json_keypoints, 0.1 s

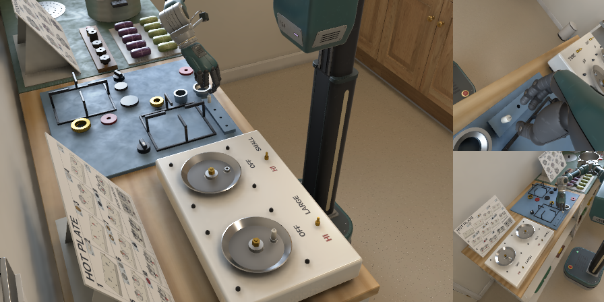R 348 -50 951, -1 0 -100, -37 93 0, 25, tips 15 27 125, 24 67 126, 6 67 125, -10 40 66, -22 40 59. Base. Camera 837 1126 1767, -32 -69 -65, -90 44 -2
{"arm": {"points": [349.2, -49.7, 1070.5, 356.5, -70.6, 950.5, 340.0, -29.1, 950.6], "thumb": [14.9, 27.0, 124.8], "index": [24.2, 66.7, 125.8], "middle": [6.0, 66.6, 125.4], "ring": [-10.2, 40.1, 66.2], "little": [-21.8, 39.6, 59.3]}, "base": [0.0, 0.0, 0.000]}

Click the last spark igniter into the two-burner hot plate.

{"arm": {"points": [344.6, -54.0, 1065.4, 351.9, -74.8, 945.4, 335.1, -33.6, 945.4], "index": [24.2, 66.7, 125.9], "middle": [6.0, 66.7, 125.4], "ring": [-10.3, 40.2, 65.9], "little": [-21.6, 39.6, 59.4]}}
